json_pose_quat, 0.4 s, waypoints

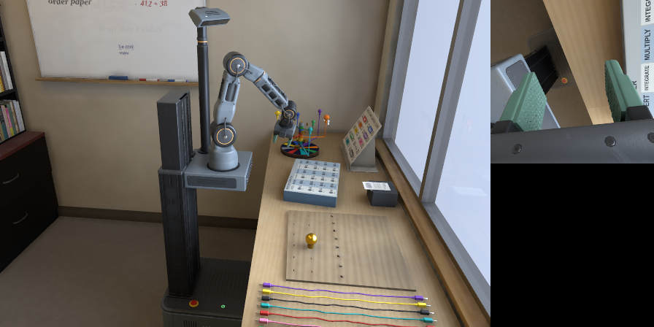R 330 163 208, -14 29 -95, 96 -18 -20, 62. Base. Camera 371 -1690 896, -11 91 -40, 99 12 1
{"arm": {"position": [0.330, 0.163, 0.208], "rotation": [0.158, -0.766, -0.622, -0.035], "gripper": 0.062}, "base": [0.000, 0.000, 0.000]}

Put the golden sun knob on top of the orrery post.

{"arm": {"position": [0.358, 0.011, 0.185], "rotation": [0.107, -0.854, -0.508, -0.005]}}
